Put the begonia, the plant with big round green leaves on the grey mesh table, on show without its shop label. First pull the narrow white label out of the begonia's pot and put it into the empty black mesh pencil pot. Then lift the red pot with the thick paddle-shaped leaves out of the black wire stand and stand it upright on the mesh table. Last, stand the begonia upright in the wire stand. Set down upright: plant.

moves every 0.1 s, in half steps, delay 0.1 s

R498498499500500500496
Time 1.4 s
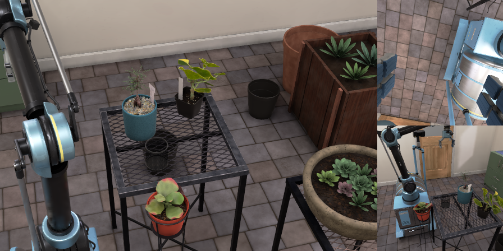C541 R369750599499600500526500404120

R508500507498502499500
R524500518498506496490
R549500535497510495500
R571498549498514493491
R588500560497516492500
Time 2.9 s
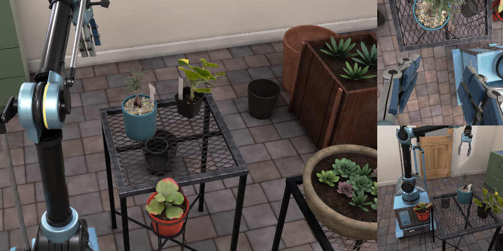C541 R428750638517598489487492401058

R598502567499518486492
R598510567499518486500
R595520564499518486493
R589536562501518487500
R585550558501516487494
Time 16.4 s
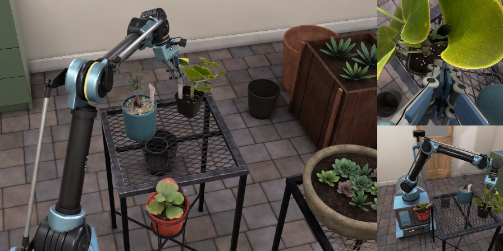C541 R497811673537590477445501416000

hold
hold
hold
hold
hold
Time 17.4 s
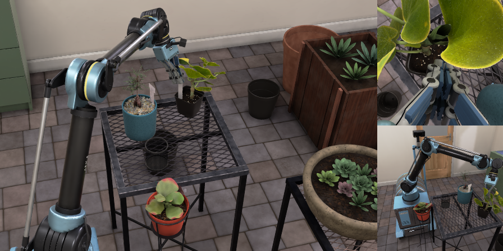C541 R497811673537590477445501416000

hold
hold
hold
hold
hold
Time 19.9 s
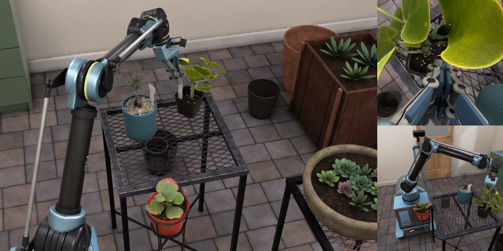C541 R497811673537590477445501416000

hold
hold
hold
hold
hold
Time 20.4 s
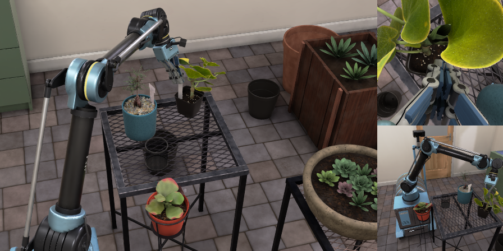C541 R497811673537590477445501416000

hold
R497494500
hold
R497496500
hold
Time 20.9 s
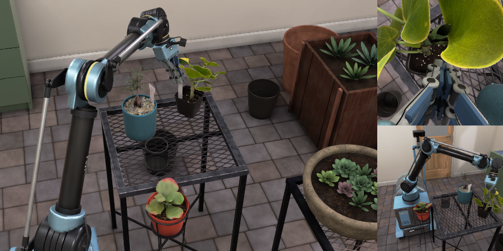C541 R497811673537590477445501416000

hold
hold
hold
hold
hold
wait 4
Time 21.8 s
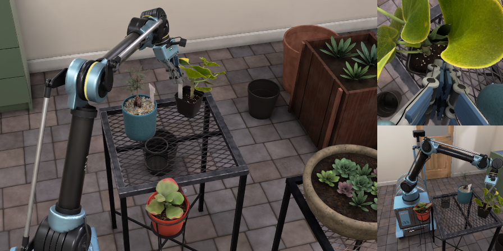C541 R497811673537590477445501416000

hold
hold
hold
hold
hold
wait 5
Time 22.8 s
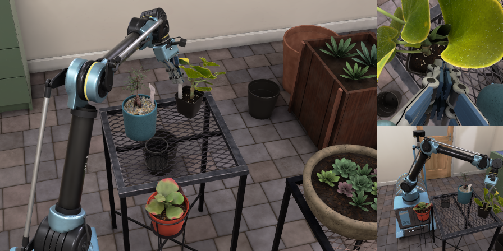C541 R497811673537590477445501416000

hold
hold
hold
hold
hold
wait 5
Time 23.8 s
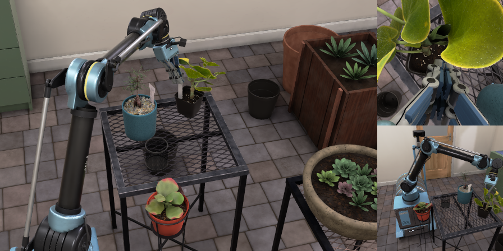C541 R497811673537590477445501416000

hold
hold
hold
hold
hold
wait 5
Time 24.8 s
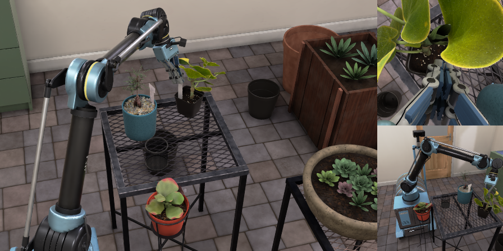C541 R497811673537590477445501416000

hold
hold
hold
hold
hold
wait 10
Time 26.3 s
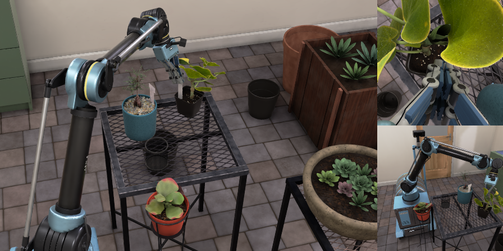C541 R497811673537590477445501416000

hold
R497494500500500497500
hold
hold
hold
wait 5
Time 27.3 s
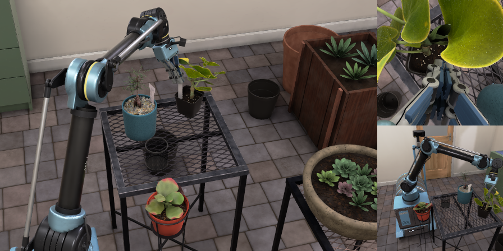C541 R497810674537590477445502416000

hold
hold
hold
hold
hold
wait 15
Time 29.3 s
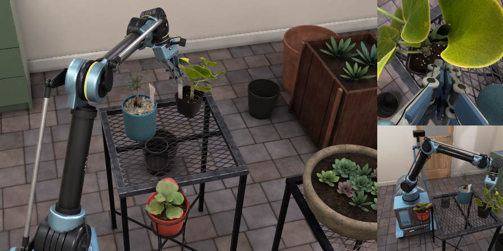C541 R497810674537590477445502416000

hold
hold
hold
hold
hold
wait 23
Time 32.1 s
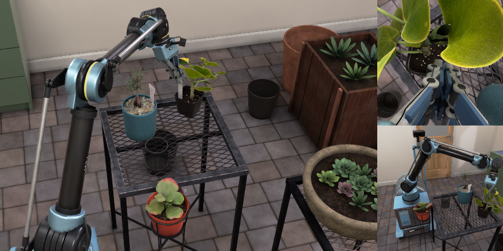C541 R497810674537590477445502416000

hold
hold
hold
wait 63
R496494499500500497500
hold
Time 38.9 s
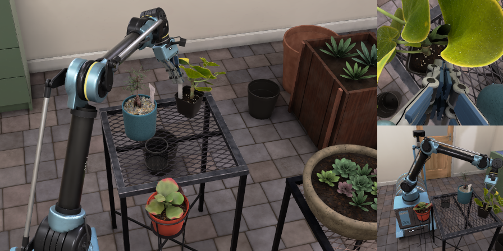C541 R497810674537590477445502416000

hold
hold
hold
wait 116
R497494500500500497500
hold
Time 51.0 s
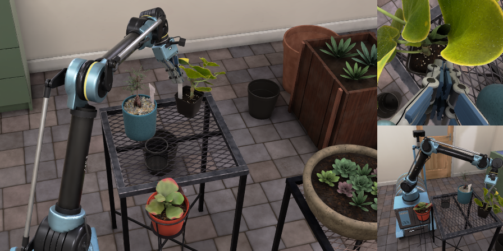C541 R497810673538590477445502416000

hold
hold
hold
hold
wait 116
R497494500498500496500
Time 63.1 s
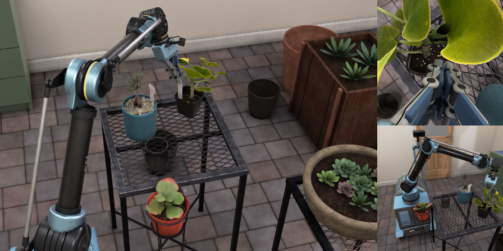C541 R497810674538590477445502416000

hold
hold
hold
hold
hold
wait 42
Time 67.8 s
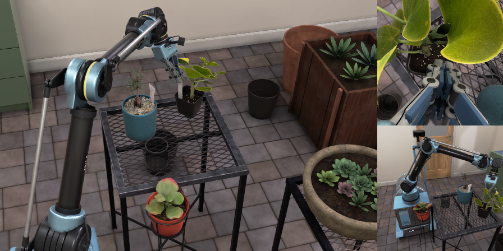C541 R497810674539589477445502416000

hold
hold
hold
hold
hold
hold
hold
hold
hold
hold
hold
hold
hold
R496496499
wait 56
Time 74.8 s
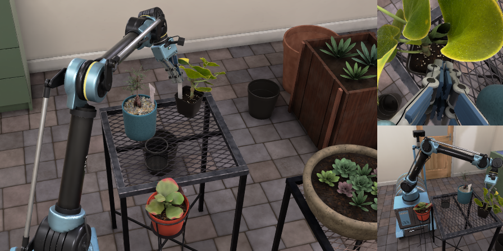C541 R496810674539589477445502416000

hold
hold
hold
hold
hold
R496494502500500497500
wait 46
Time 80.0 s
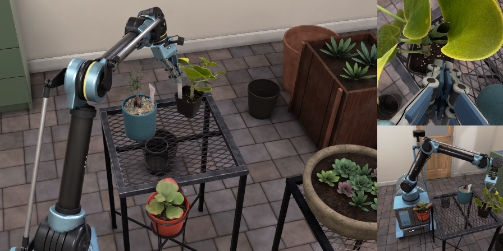C541 R496810674539589476445502416000

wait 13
R497496500500500497500
R497496500498500496500
hold
hold
hold
hold
hold
hold
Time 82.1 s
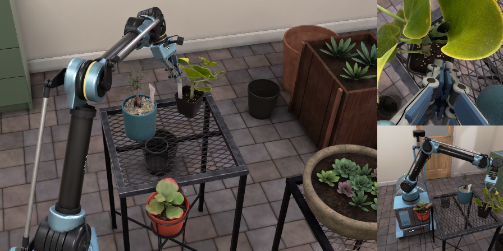C541 R496810674540588476445502416000

hold
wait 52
R496496499
R494496500498500496500
hold
hold
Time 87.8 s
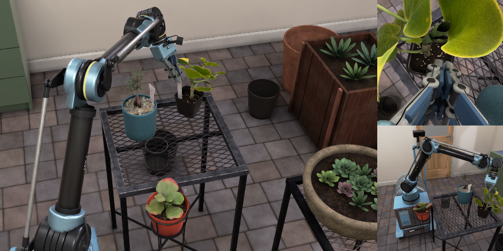C541 R496810674542588475445502416000

hold
hold
hold
hold
hold
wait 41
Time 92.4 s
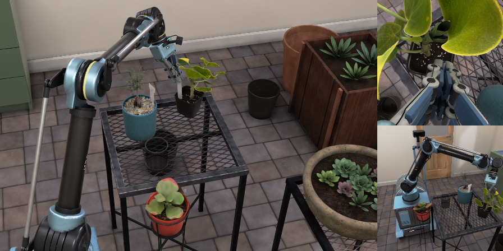C541 R496810674541588475445502416000

hold
hold
hold
hold
hold
hold
hold
hold
hold
hold
hold
hold
R497494500500500497500
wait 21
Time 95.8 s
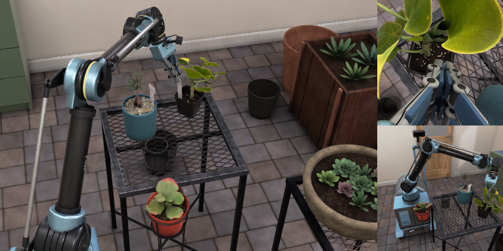C541 R496810674542587475445502416000

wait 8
R494496500498500496500
hold
R496496502498500496500
hold
R497496500
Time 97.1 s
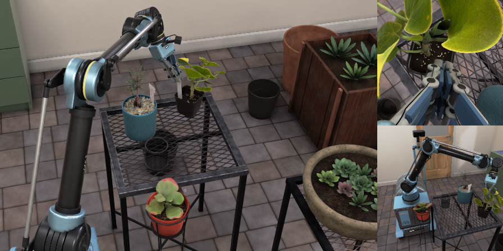C541 R495810674543587474445502416000

hold
hold
hold
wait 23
R494496500498500496500
R493496502497500495500
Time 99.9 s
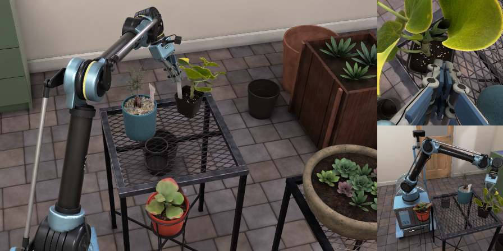C541 R495810674543587474445502416000

hold
hold
hold
R497496500500500497500
hold
hold
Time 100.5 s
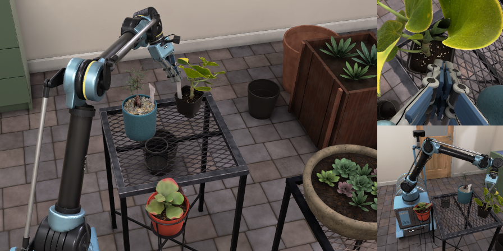C541 R495810675545585473445502416000

hold
hold
hold
hold
hold
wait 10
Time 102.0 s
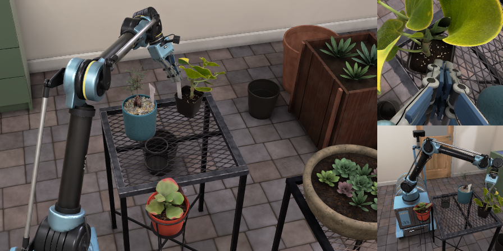C541 R495810675545585473445502416000

hold
hold
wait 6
R496496502498500496500
R493496502497500495500
hold
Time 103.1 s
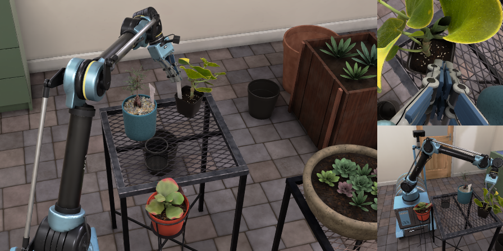C541 R495810675546585473445502416000

hold
hold
R498496499500500497500
hold
hold
R497496500
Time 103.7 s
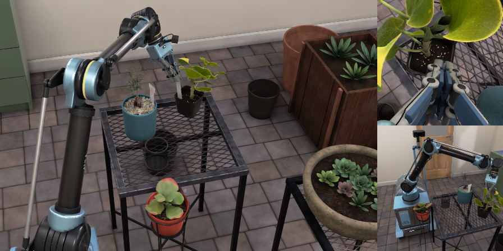C541 R494810675547584472445503416000

hold
hold
hold
hold
hold
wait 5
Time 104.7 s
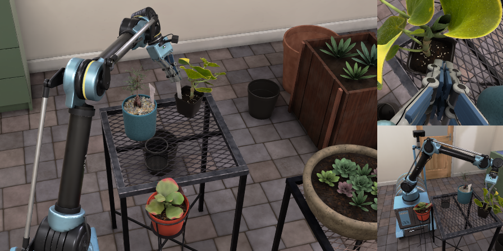C541 R494810675547584472445502416000

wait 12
R497496500500500497500
R496496502498500496500
hold
hold
hold
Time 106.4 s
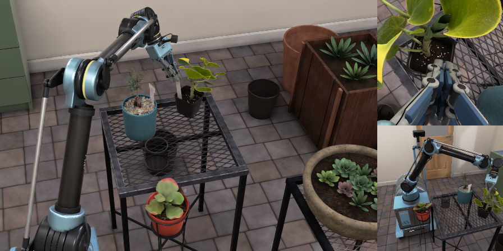C541 R494810675547583472445502416000

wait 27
R496494499500500497500
hold
hold
hold
hold
hold
hold
hold
